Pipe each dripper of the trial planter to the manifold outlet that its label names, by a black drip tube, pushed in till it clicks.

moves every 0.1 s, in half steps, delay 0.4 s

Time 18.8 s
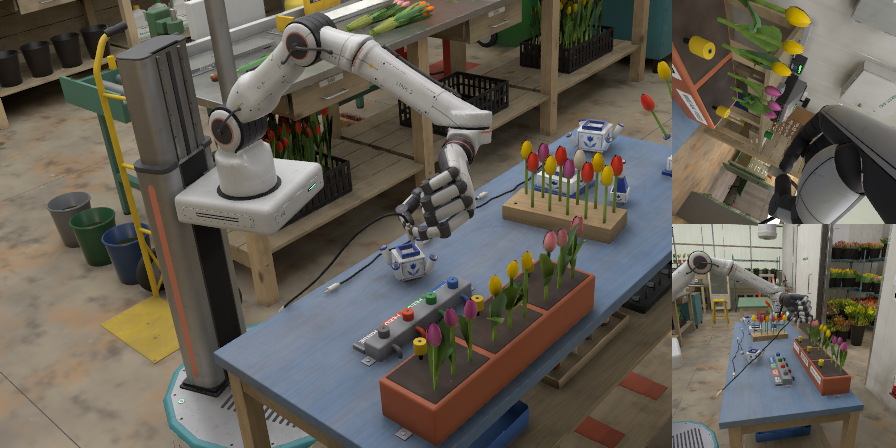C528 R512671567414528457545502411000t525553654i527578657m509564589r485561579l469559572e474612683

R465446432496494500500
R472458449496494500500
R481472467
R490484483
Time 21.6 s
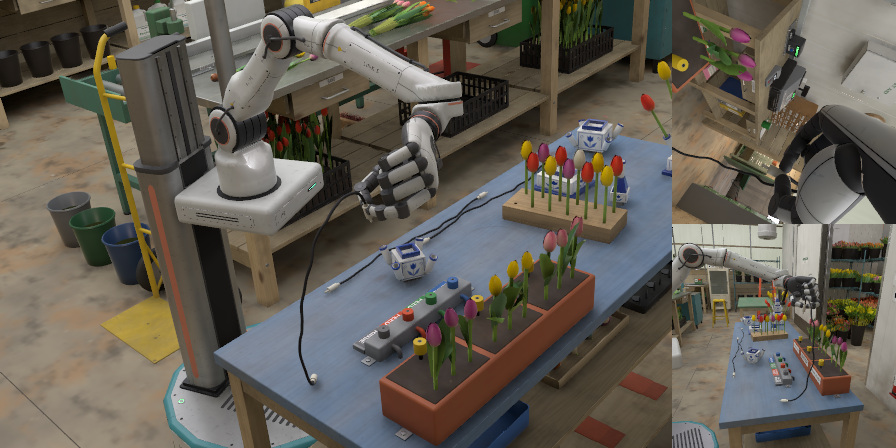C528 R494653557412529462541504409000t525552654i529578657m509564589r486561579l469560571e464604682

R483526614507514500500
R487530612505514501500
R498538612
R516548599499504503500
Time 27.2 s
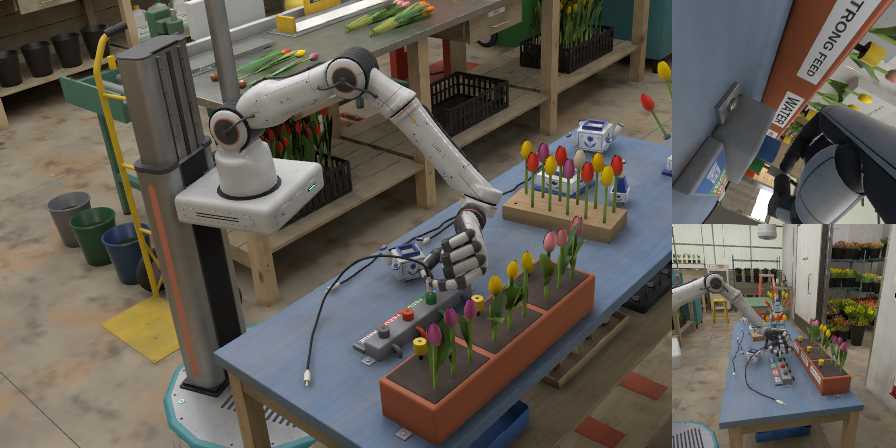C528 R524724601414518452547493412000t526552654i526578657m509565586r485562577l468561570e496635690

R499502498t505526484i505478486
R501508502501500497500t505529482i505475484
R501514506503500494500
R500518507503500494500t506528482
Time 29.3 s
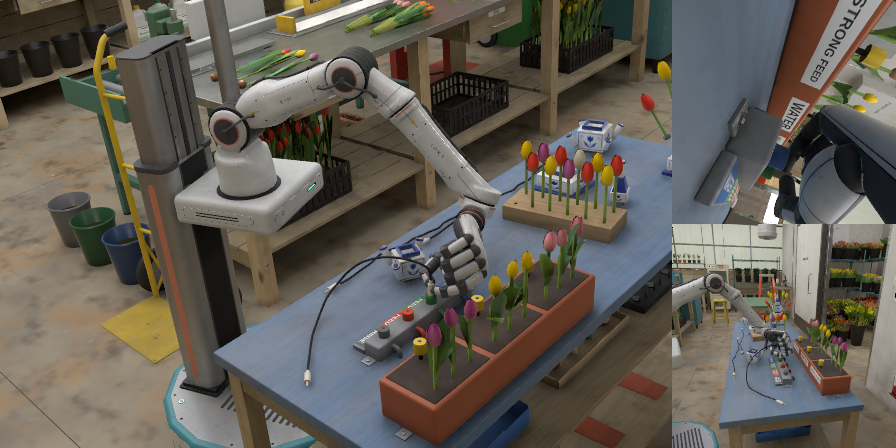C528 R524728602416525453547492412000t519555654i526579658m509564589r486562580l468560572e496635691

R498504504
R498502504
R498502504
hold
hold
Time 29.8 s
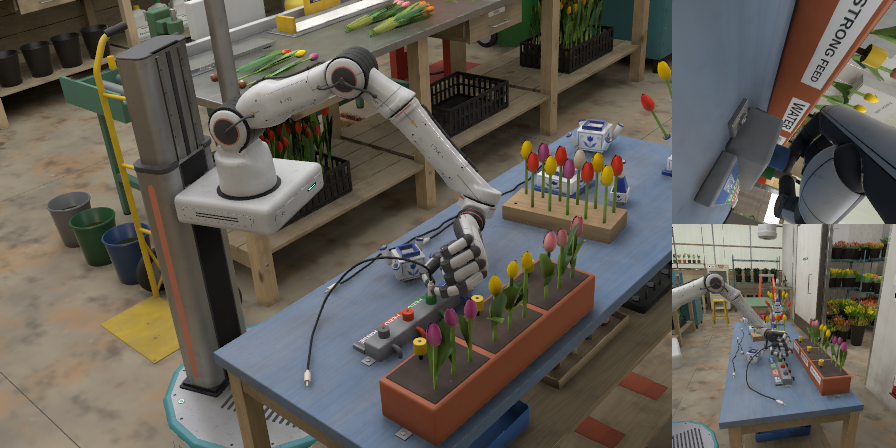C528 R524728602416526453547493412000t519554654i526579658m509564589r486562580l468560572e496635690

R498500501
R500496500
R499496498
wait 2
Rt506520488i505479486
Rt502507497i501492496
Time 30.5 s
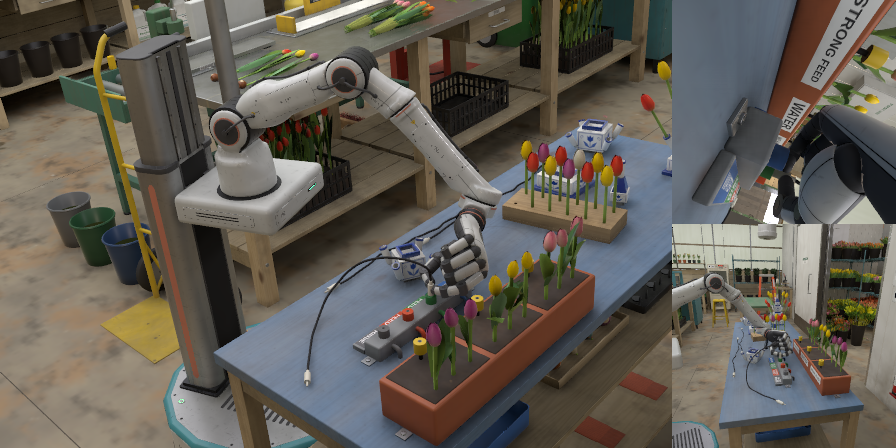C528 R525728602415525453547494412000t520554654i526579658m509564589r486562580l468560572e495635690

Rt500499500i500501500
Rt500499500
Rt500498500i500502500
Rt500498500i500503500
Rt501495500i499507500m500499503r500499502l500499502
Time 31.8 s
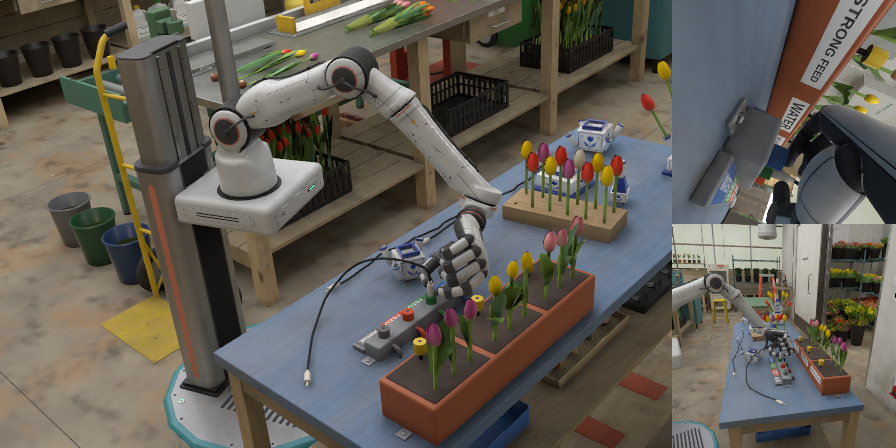C528 R525728601415525453547493412012t524543655i525590657m509561601r486558589l469556580e495635690

R542468520497508488500l501500501
R542444512497520471500
R518426492496528458500
R489424474494534450500
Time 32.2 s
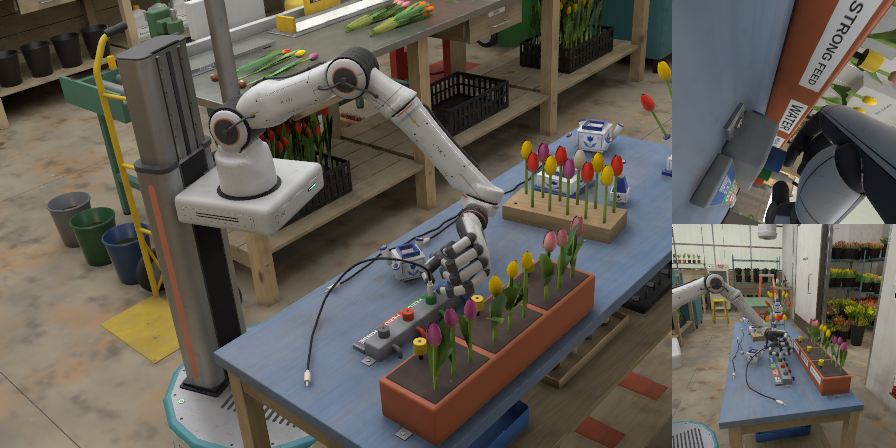C528 R527727603415525453547493412012t524543655i525590657m509561605r486557593l469556584e496636691

R466428462490540448500
R454434457490540448500
R442446453490542450500
R432456452488544456500
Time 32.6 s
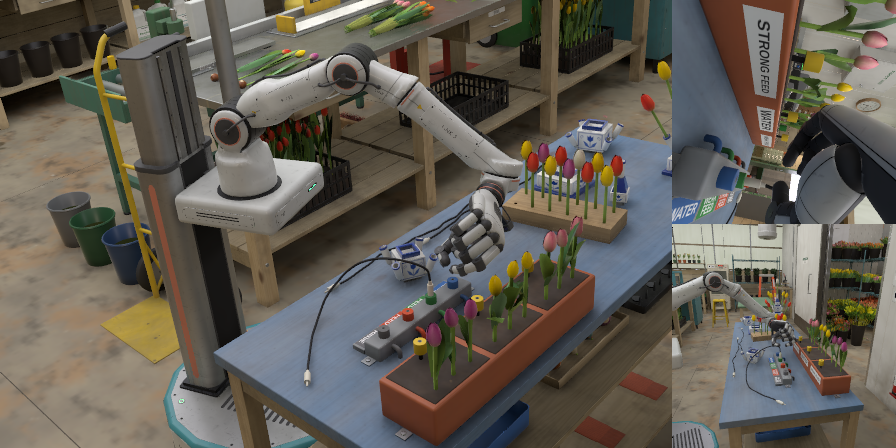C528 R533716604417543465530481406012t524543655i525590657m509561605r486557593l470556584e496634692

R424472449487544459500
R417484449486546460500
R410498449485548462500
R410508453484546465500
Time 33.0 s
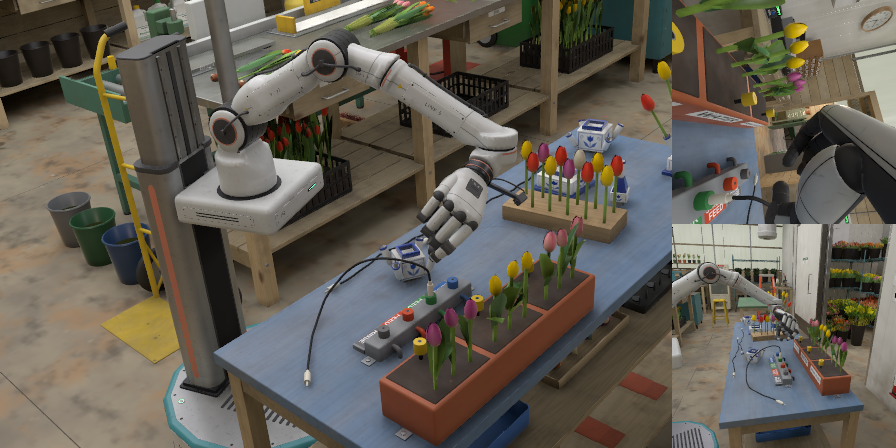C528 R523705596432572485489470405012t524543655i525590657m509561605r486557593l470556584e487623687

R408514454485548467500
R407518455484550468500
R405524456483550471500
R407528460481548472500
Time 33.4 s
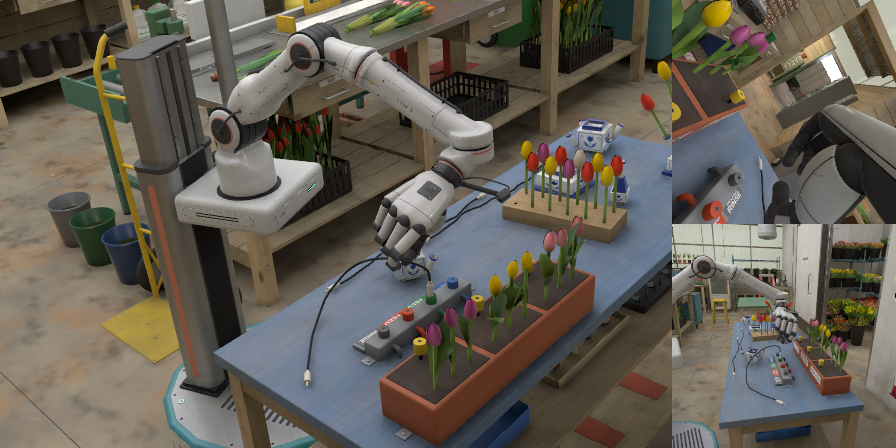C528 R506704585454589496449470420012t524543655i525590657m509561605r486557593l470556584e477617679

R408534461482548473500
R409542463483548475500
R417556465481548476500
R424568468483544480500
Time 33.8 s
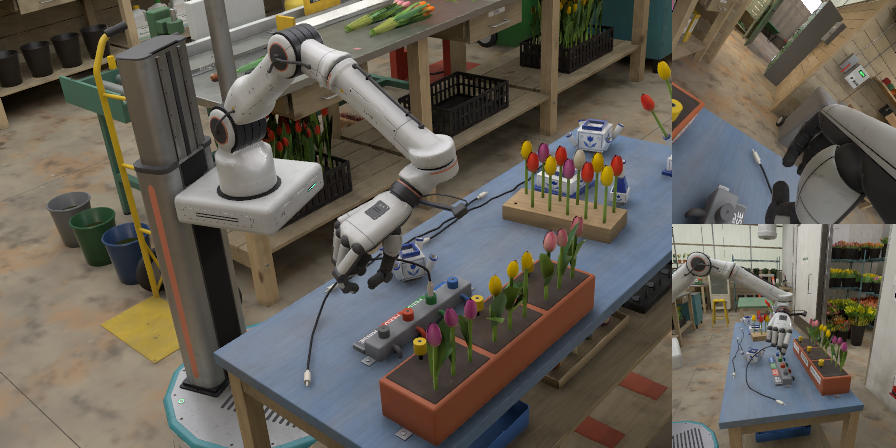C528 R487709575476597497417478449012t524543655i525590657m509561605r486557593l470556584e467614672

R446578478489532485500
R469582490492518491500
R487568498
R497546502
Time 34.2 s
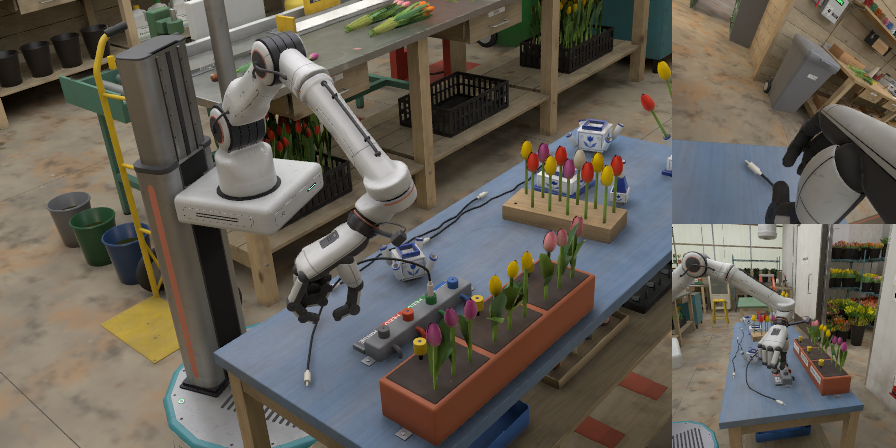C528 R469721567493599490402491485012t524543655i525590657m509561605r486557593l470556584e458615665

R500522504
hold
hold
hold
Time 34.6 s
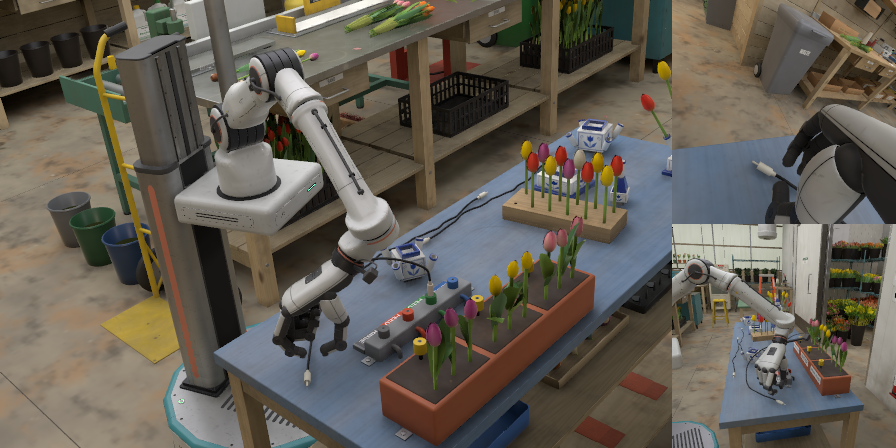C528 R463737564497599486400496497012t524543655i525590657m509561605r486557593l470556584e456622658

hold
hold
hold
R499496503
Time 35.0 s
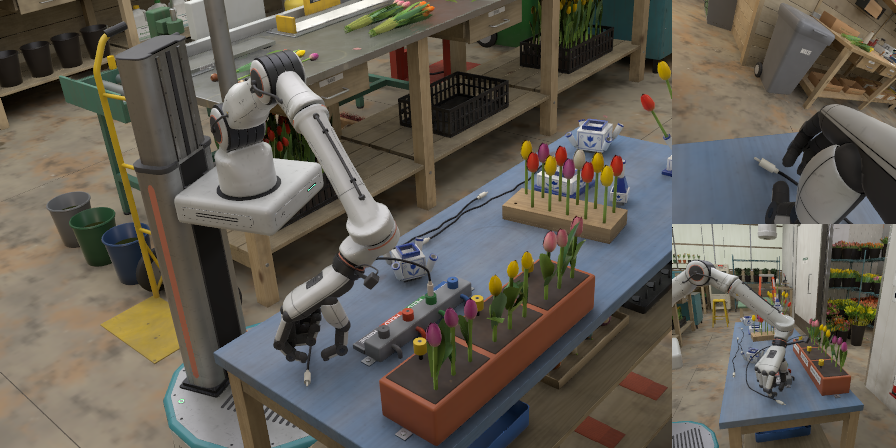C528 R463739564497599486400496497012t524543655i525590657m509561605r486557593l470556584e457623657

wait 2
R499498503
hold
R493504495500502500500
R477516481501506502500
R472526477501506502500
R481526483
R491522493
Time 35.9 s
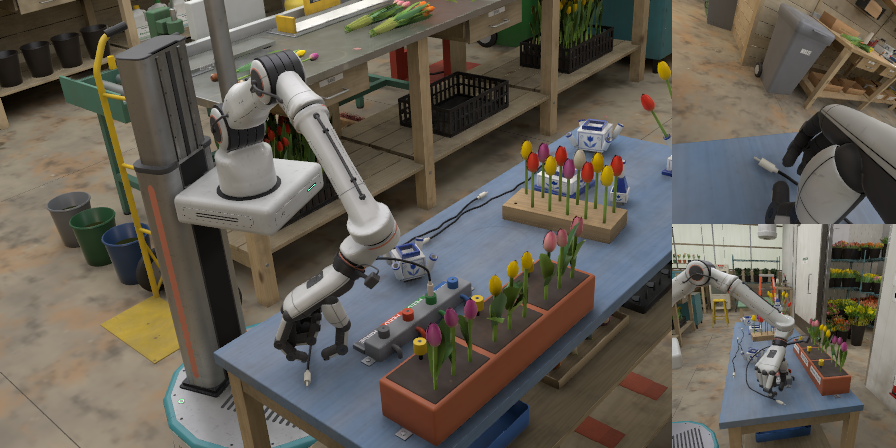C528 R464739564497599486400496497012t524543655i525590657m509561605r486557593l470556584e457623657

R497518499
R499512503
R499504503
Rt500500501
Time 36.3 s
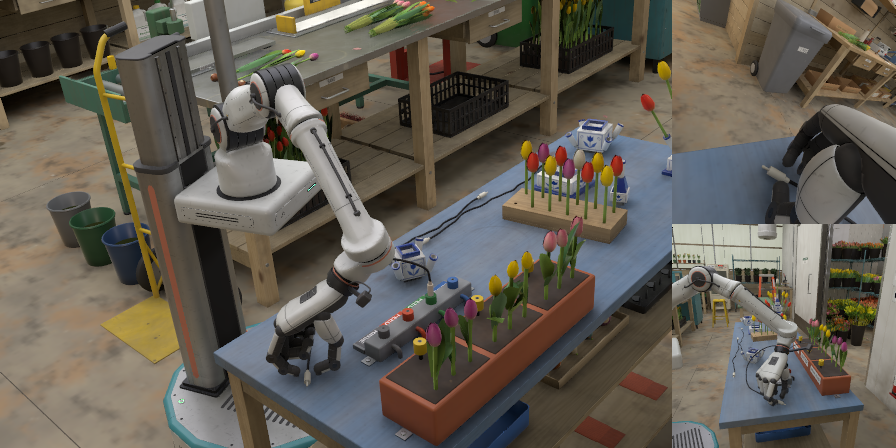C528 R459745560495599487400495500012t524543655i525590657m509561605r486557593l470556584e456629653

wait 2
R498502504t500504501i500495500
R498500504
Ri500495500
Rt500503500i500494500
Ri501494500
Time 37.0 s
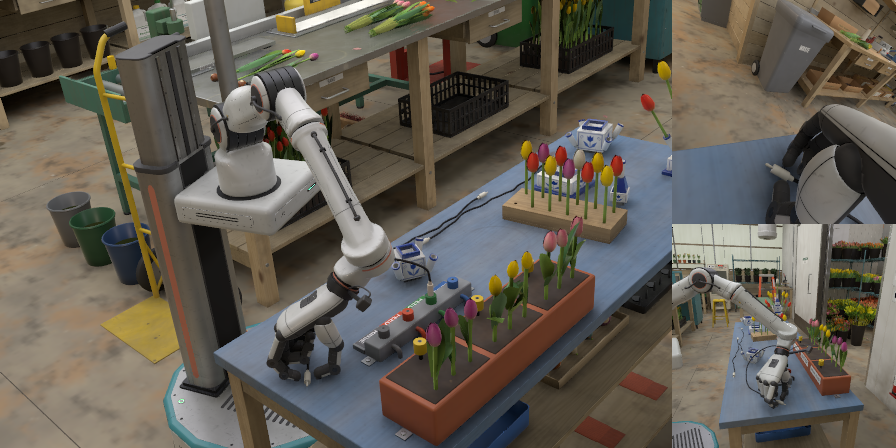C528 R459746560496599486400496500011t524544654i525590657m509561605r486557593l470556584e456630652

Rt500503500i501494499
Rt500503500i501494499
Rt500499500i500499499
Rt502509495i502490494m500501498r500500498l500500498
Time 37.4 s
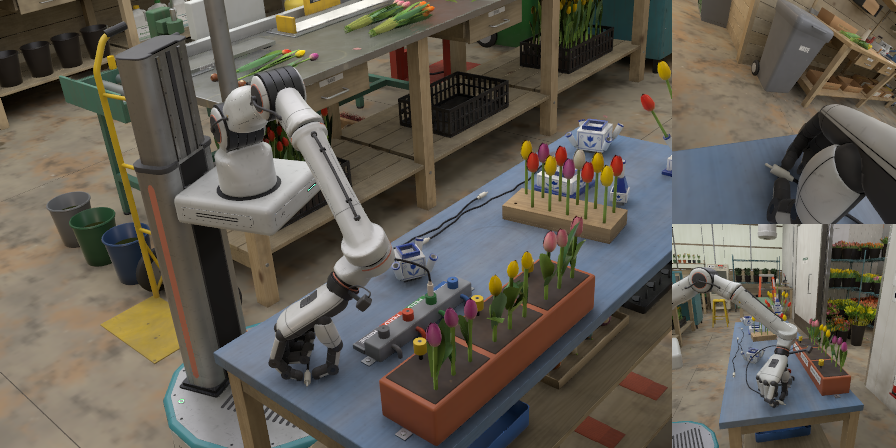C528 R459746560496599486400496500004t524548654i525584657m509561605r486557593l470556584e456630652

Rt503520490i504481488m500500496r500500496l500500496
R499490503t504527485i505475483m500500495r500500496l501501496
R499478503t503525486i505476484m500500495r500500496l501501496
R498466501t504526486i506475484m500500496r500500496l501501497
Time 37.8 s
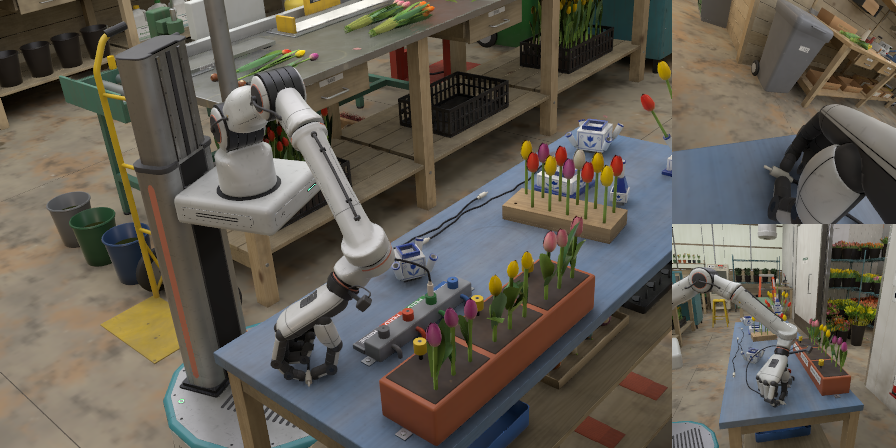C528 R459746560496599486400495500000t524550654i526580657m509561605r486557593l470556584e456630652

R498462501i505475484m500500496r500501496l501501497
R499474503m500500496r500501496l500501497
Rm500500496r500501496l500501497
Rm500500496r500501496l500501497
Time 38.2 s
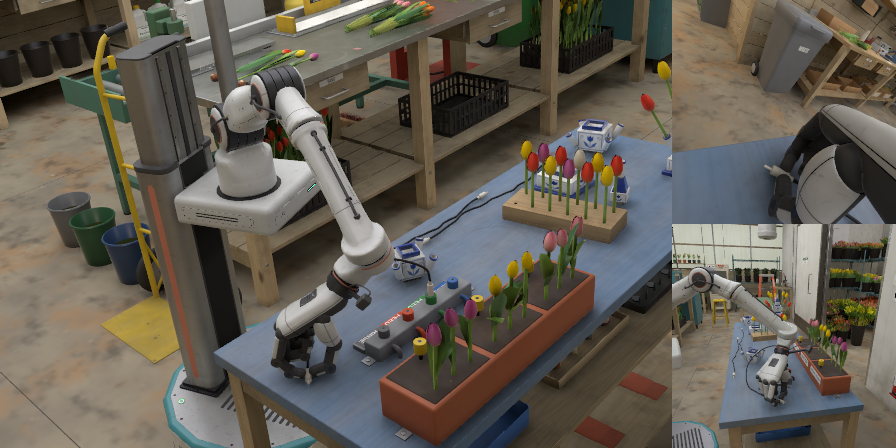C528 R459745560495599486400495500000t525552653i527577655m509562599r486557589l470557580e456629653

Rm500501496l500501497
Rr499502498
R498492501m500502498r499502498
R498474501
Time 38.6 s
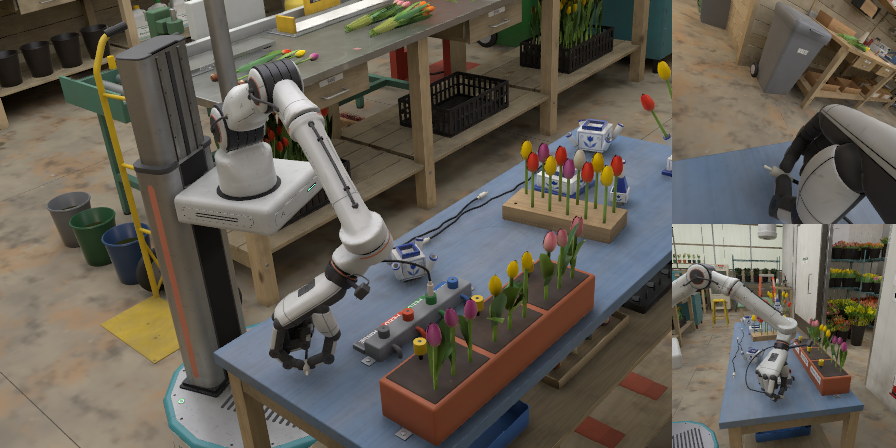C528 R459740560495599486400495500000t524552653i526577656m509562594r486558583l470558575e456626654

R501450502499502498500
R508420502499512487500
R518410503501522474500
R528418500502532464500
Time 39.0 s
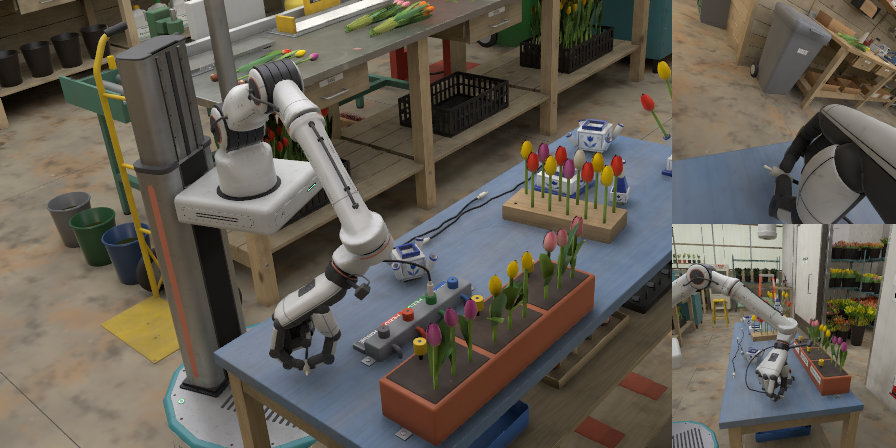C528 R459740560495599486400495500000t524552653i526577656m509563590r486560580l469559573e456626654

R535444500503538457500
R538462498505540453500
R537470497506540450500
R539476496508540451500
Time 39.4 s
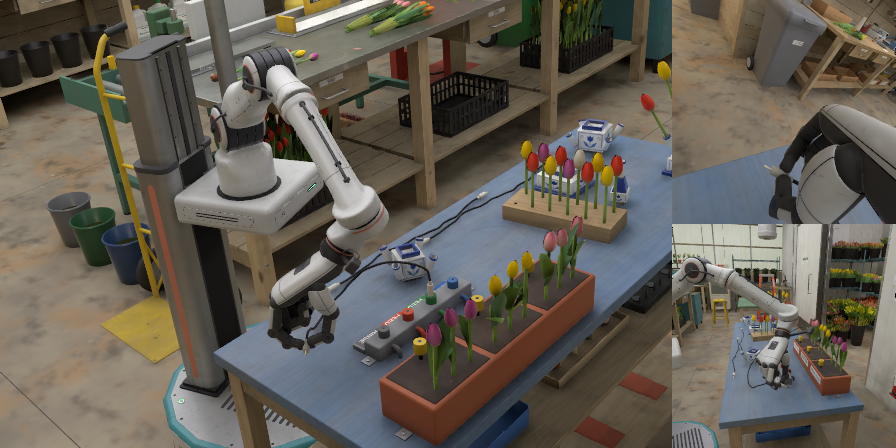C528 R461725560504599486400505509000t524552653i526577656m509564589r486560580l469559572e452619657

R543478494510540450500
R542482492511538452500
R541484490514538452500
R542484489516536451500
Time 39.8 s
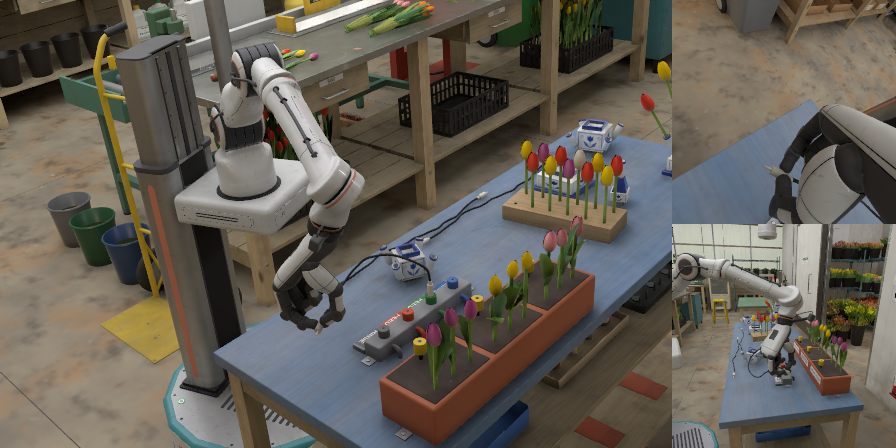C528 R471716559531594482414535537000t524552653i526577656m509564589r486560580l469559572e447618656

R543482486516536451500
R540484486518536452500
R542482485521536453500
R542482485521532453500
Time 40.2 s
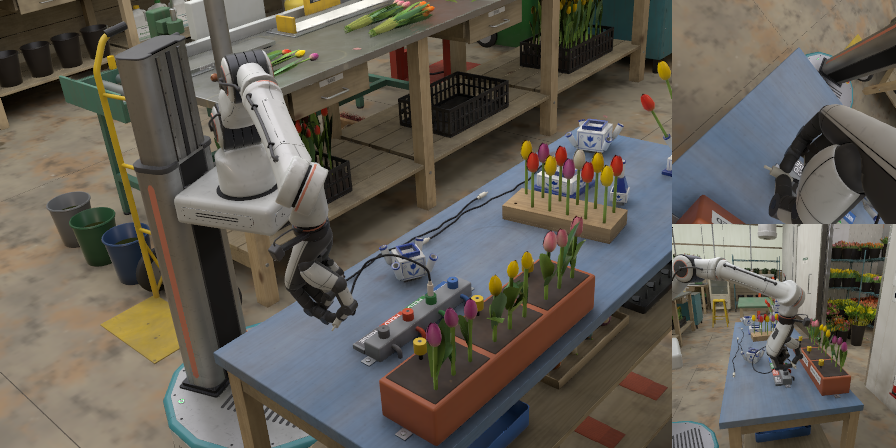C528 R481711556554581476445556562000t524552653i526577656m509564589r486560580l469559572e441620653

R543482482521532453500
R542482480524530454500
R542480480526530453500
R542478477526528453500
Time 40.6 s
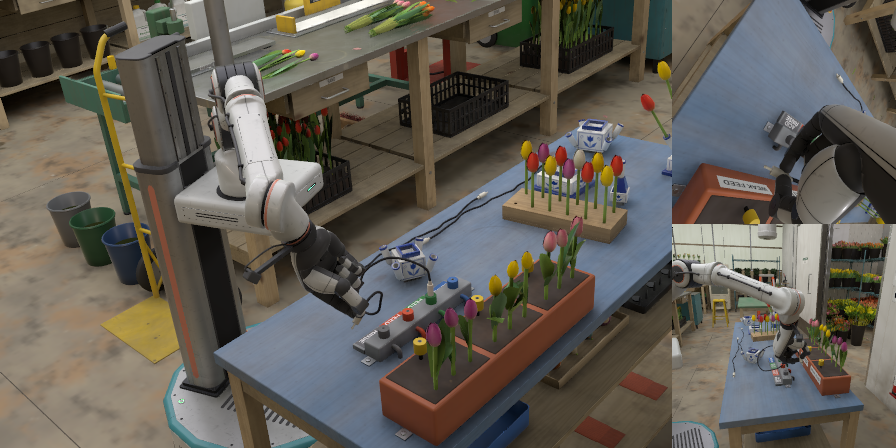C528 R492707552571563469484558580000t524552653i526577656m509564589r486560580l469559572e436625648

R541474476526526453500
R543470475526524453500
R544470476524522454500
R541484478520518458500
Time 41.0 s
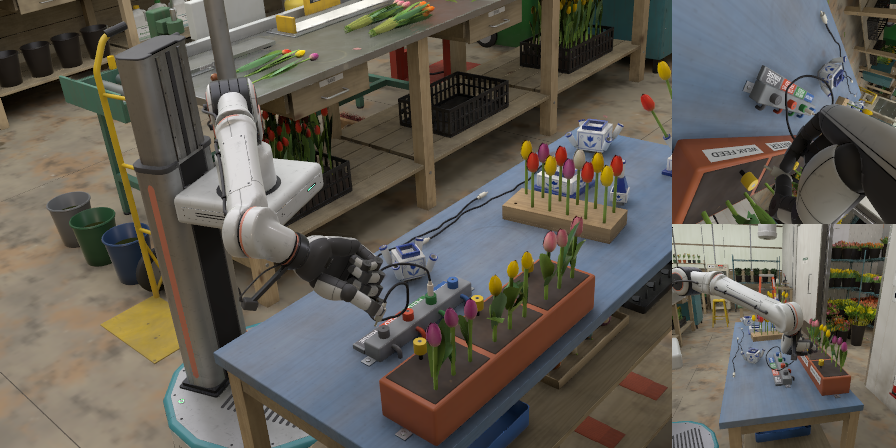C528 R502702547580544460521542589000t524552653i526577656m509564589r486560580l469559572e433631644

R532506484513512467500
R518530492505508481500
R504538500
R499526503
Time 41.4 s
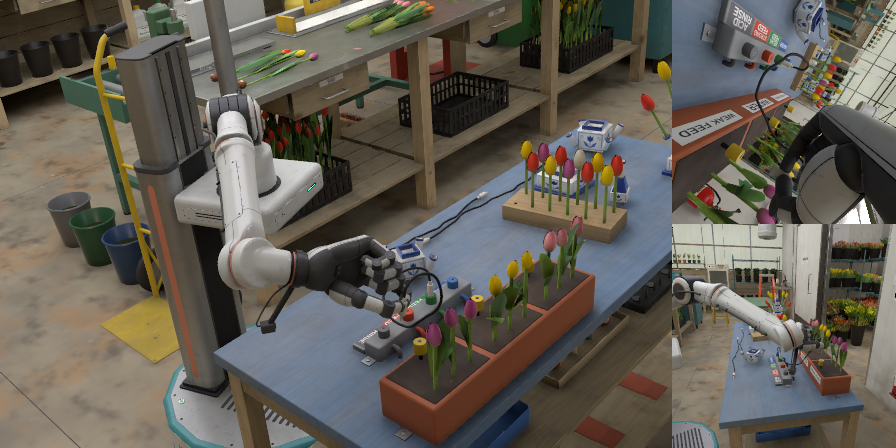C528 R512695541584526452546513588000t524552653i526577656m509564589r486560580l469559572e432639640

R498506501499500498500
R499498503
hold
hold
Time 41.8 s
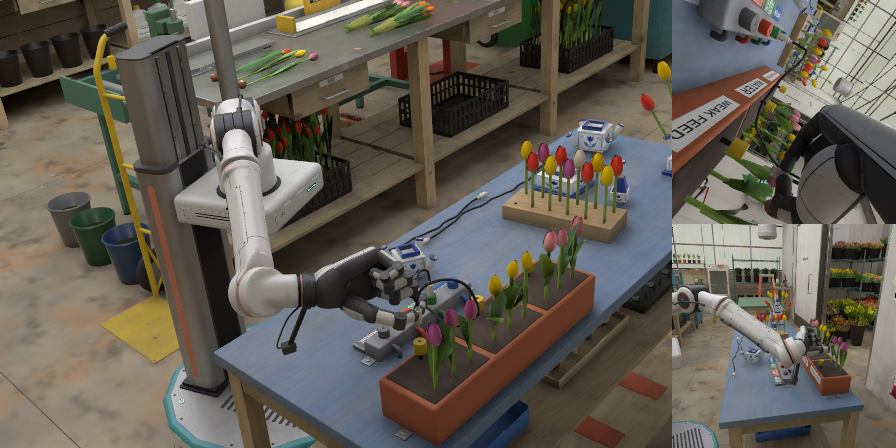C528 R516699538584516448552500585000t524552653i526577656m509564589r486560580l469559572e433647638

hold
hold
R499512505502500492500
R500524507505500485500
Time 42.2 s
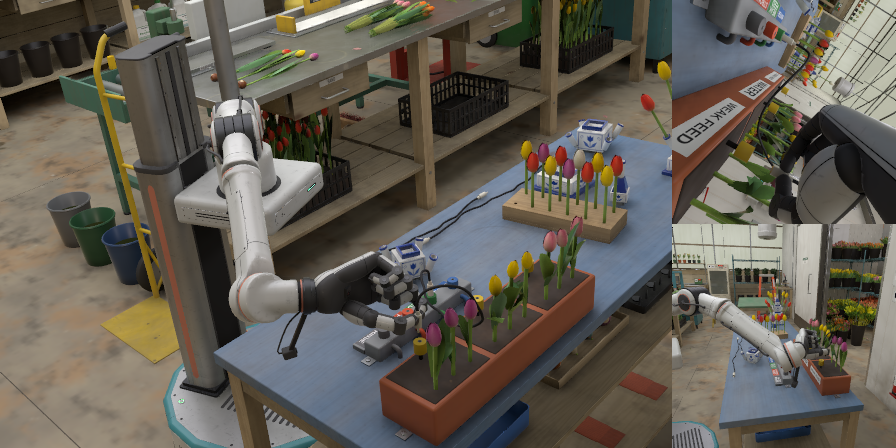C528 R516700538584516448552500585000t524552653i526577656m509564589r486560580l469559572e433648638

R500528507505500488500
R500514504
R499508503
R499506503
R498508504
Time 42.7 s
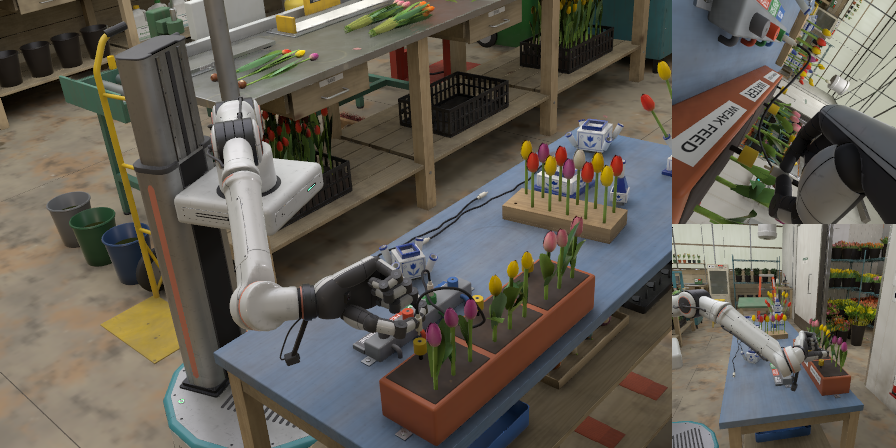C528 R516703538585512449552496585000t524552653i526577656m509564589r486560580l469559572e433651637

R498506504
R499504503t505527485r500501499
hold
hold
